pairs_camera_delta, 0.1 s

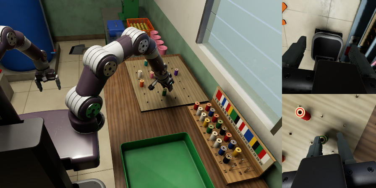R 159 -39 1169, 30 41 86, 72 50 -49, 34. L -549 -37 1183, -5 73 68, 98 -11 18, 94. Base. Camera 862, 5 -73 -68

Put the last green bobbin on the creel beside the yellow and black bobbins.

R: position x=-9 y=-12 z=+15 rotation rx=+0.5 ry=-1.6 rz=-1.2 | L: position x=+0 y=+0 z=+0
